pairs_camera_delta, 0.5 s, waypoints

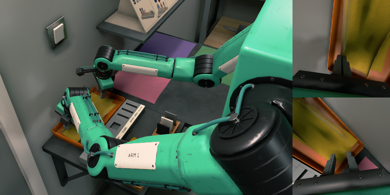R -189 -22 1285, -19 59 79, -42 -77 47, 30. L -309 110 1202, -36 53 77, 80 60 -3, 2. Base. Camera 947, 2 -72 -69

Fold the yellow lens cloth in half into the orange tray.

R: position x=+13 y=+3 z=-8 rotation rx=-4.9 ry=+14.7 rz=+11.7 grip=+3 | L: position x=+0 y=+0 z=+0 grip=-2 | base forward=+0 left=+0 turn_left=+0.0
